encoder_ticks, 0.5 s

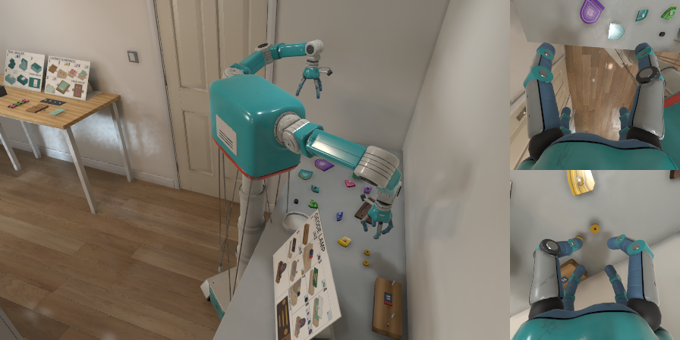R joints 18 102 -58 117 -98 47 -113, 260 -516 143, 1 1 -100, 77 -64 0, 50, tips 0 -32 123, 32 0 123, 0 32 124, -31 0 123. L joints 88 53 -58 104 -78 104 -18, 422 175 439, 0 0 -100, 0 -100 0, 126, tips 0 73 123, 73 0 123, 0 -73 123, -73 0 123. Torso joints 646. Base. Camera -615 -1075 1058, 41 71 -57, 87 -49 2
2248,3209,1384,3384,935,2585,765,50,0,-32,123,32,0,123,0,32,124,-31,0,123,3046,2650,1393,3231,1165,3234,1840,126,0,73,123,73,0,123,0,-73,123,-73,0,123,646,0,0,2048

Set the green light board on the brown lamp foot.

2250,3208,1386,3384,934,2588,767,50,0,-31,123,32,0,123,0,32,124,-31,0,123,3045,2654,1394,3235,1166,3234,1840,126,0,73,123,73,0,123,0,-73,123,-73,0,123,646,-1,-9,2201
